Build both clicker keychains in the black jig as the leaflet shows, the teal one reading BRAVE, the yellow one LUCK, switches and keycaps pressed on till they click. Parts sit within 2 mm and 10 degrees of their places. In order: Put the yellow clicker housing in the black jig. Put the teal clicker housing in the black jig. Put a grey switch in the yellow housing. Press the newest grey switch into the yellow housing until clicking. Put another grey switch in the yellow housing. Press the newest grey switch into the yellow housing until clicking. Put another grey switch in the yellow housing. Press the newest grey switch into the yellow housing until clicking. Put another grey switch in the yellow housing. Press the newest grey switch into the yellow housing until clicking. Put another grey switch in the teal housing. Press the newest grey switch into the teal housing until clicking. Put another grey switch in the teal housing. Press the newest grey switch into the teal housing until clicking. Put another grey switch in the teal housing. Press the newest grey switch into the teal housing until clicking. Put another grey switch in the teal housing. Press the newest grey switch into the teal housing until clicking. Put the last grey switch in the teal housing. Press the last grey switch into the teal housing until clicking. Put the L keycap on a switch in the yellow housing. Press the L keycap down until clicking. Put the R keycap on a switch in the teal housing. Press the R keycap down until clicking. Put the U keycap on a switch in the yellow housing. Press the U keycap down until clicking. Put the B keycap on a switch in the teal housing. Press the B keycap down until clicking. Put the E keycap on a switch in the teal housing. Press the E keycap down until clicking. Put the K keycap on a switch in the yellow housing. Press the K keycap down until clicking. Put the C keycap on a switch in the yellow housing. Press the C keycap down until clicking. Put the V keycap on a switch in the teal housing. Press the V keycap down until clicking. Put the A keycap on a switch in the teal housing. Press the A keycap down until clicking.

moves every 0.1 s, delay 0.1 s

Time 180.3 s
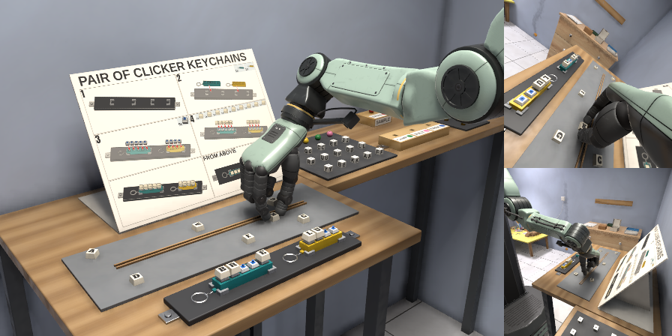C521 R510612483500600500419500442004t520538650i521571650m507552589r486549579e579540435

R499503499500500500500t499505498i500498499
Rt500508497i501495498m500500498r500500498
Rm501500496r500500496
R500500499t501509498i501494498
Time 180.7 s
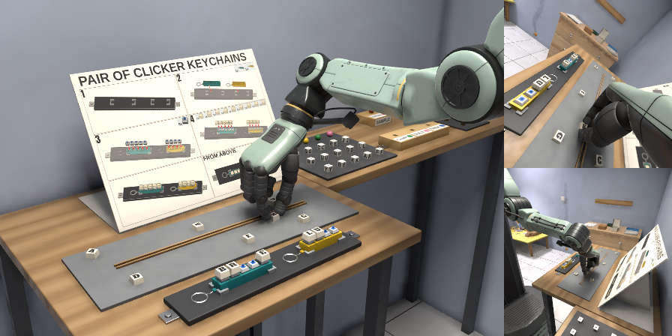C521 R510612483500600500419500442002t520540649i522569650m507552588r486549578e579540435

R501498499m500500496r500500497
R503495498500505500500m500500496r500500497
R506493495500510500500
R509491492500516500500m500500497r500501497
